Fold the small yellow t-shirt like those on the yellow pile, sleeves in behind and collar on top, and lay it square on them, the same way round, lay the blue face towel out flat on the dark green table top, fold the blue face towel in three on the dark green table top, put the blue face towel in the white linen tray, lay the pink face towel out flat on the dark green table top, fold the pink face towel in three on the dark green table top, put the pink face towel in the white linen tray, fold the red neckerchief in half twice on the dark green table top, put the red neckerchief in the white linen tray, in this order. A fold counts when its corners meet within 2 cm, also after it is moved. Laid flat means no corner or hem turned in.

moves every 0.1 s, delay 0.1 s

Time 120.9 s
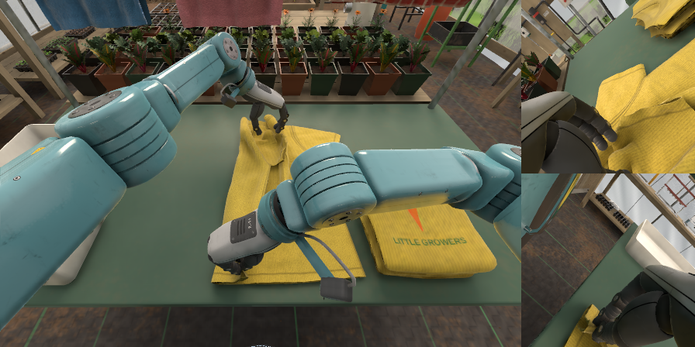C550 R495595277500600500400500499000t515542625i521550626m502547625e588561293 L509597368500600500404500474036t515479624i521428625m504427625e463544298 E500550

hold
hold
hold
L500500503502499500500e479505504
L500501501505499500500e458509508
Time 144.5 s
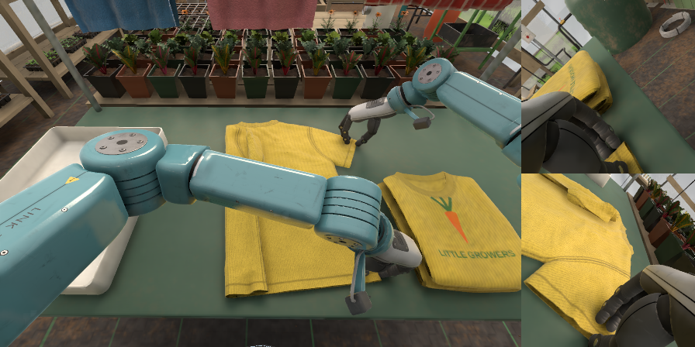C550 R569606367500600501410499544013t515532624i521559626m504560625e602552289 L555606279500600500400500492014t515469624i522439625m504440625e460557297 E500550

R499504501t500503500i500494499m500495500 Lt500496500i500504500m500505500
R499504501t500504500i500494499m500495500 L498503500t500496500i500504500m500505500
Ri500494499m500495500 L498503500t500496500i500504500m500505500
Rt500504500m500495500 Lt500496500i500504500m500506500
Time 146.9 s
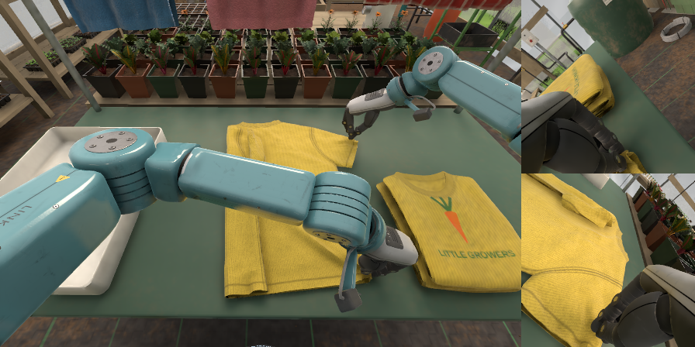C550 R566599367502600503410501544000t513546622i522547625m505545624e603549289 L553603279504600499400504493000t516462625i521448626m505454625e456557297 E500550

R487477498502500498500 L495492499499501497500
R484479498502500498500t502504499i499497499m500502500 L494492500499501497500
R482480498502500499500 L493493500499501497500
R481481499503500499500t502499501i499500500m500503501 L492493499499501497500
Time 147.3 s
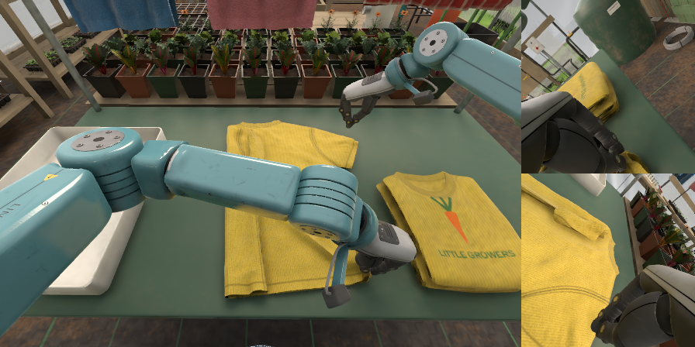C550 R561589366505600506410502544000t514546623i522548625m505546624e604545289 L551600279509600498401509494000t516462625i521448626m505454625e452557298 E500550

R480483498503500498500t502505498i499494497m500501499e497488504 L492494499499501497500
R478484498502500498500i499494498m499501500 L492494499499501497500
R479486498501500499500t501501498i500496498m499502500 L492495499499501497500
R481489498501500499500t500497500i500498499m499502501 L492496500499500497500
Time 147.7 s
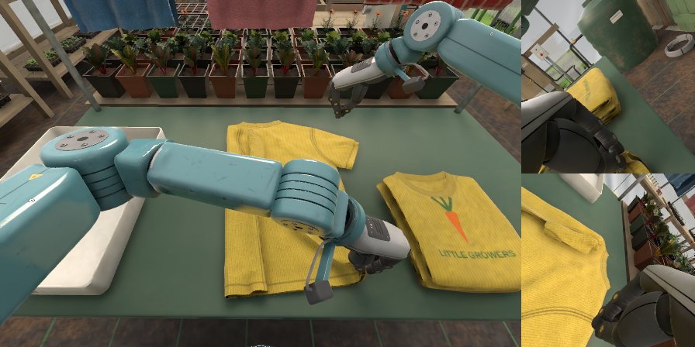C550 R552581366508599510410503544000t514547623i522551626m504548624e603540290 L548597278513599496401513495000t516462625i521448626m505454625e447558298 E500550

R484492499502500499500t500497500i500499499m499503501 L494498500499500498500
R488495499 L496499499
L498499500
R499499500
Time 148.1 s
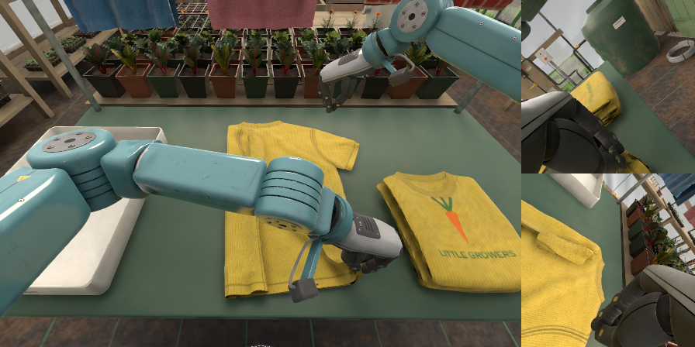C550 R546577365509599512411503545000t513543623i522548625m503550625e600538291 L545596278516599495401516495000t516462625i521448626m505454625e443558298 E500550

L500500500
Rt501501499
Ri501503501m500499500
hold
R501501500t501500500
R505504499499499500500t501495501i501507502m500504501
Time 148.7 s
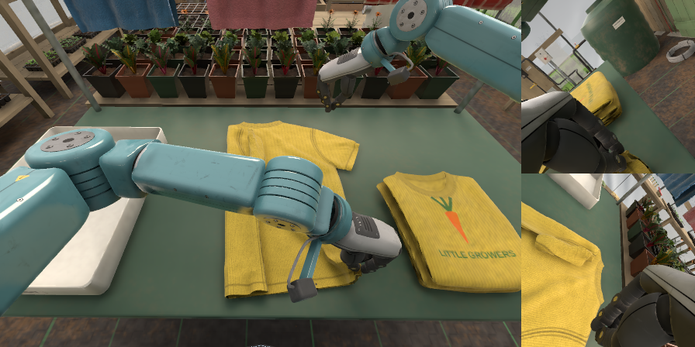C550 R545577365509599512411503545000t512542622i522549625m503551625e600538291 L545595278516599495401516495000t516462625i521448626m505454625e443558298 E500550

R511508498498499501500t501486501i501517502m499513501
R518513497498500502500t501480501i501522501m500520501
R523517497497500503500i500518501m501515500
R524518497497499504500i499510499
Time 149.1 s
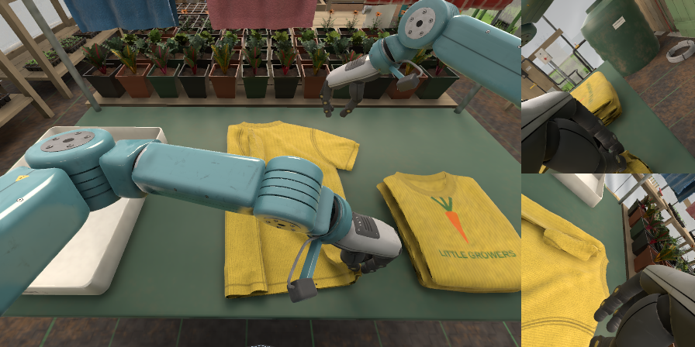C550 R551581364507599510410502544023t513527623i523565627m502566626e603540290 L545595278516599495401516495000t516462625i521448626m505454625e443558298 E500550

R523520498496499504500t501497500m501503499
R521522499496499504500t501500501
R518524500496499503500
R514524500497500501500i499499500e500508499
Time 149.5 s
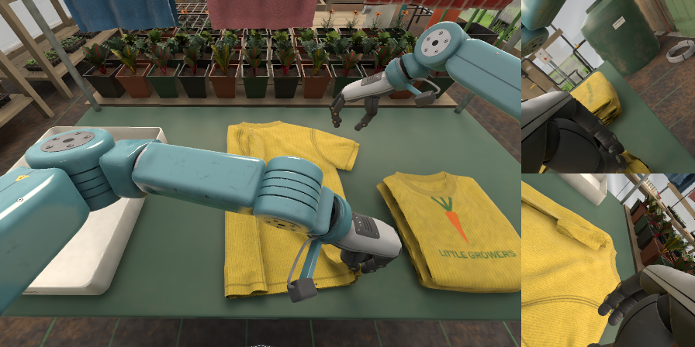C550 R560590363501600504409499542034t514522624i522572626m503571625e606546287 L545595278516599495401516495000t516462625i521448626m505454625e443558298 E500550

R510523500498500500500t501501500e499506500
R506518500498500500500t501501500i499499499
R503514500m501499500
R501507500499500500500
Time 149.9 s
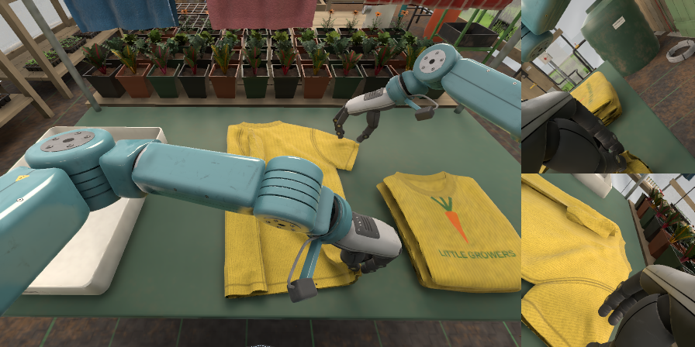C550 R564599363500600500409500542033t515523624i521570626m503571625e605549287 L545595278516599495401516495000t516462625i521448626m505454625e443558298 E500550

hold
hold
hold
R500503501
R500505501
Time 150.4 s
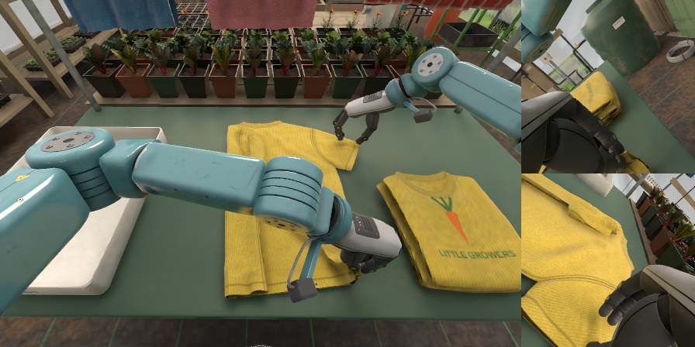C550 R564600363500600500409500542032t515523624i521570625m504570625e605550287 L545595278516599495401516495000t516462625i521448626m505454625e443558298 E500550

R500507501
R501507501
R501506501
R500505501
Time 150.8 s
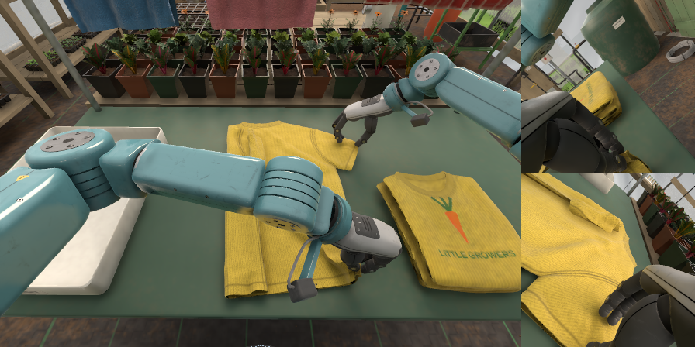C550 R564603364500600500409500542032t515523624i521570625m504570625e604551288 L545595278516599495401516495000t516462625i521448626m505454625e443558298 E500550

R500503500
hold
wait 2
R500501500
R500502500
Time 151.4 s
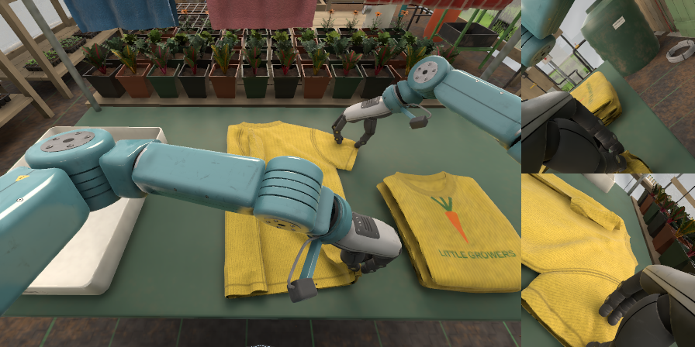C550 R564604364500600500409500542032t515523624i521570625m504570625e604552288 L545595278516599495401516495000t516462625i521448626m505454625e443558298 E500550

R500504500
R500505500
R500505500
R500505500
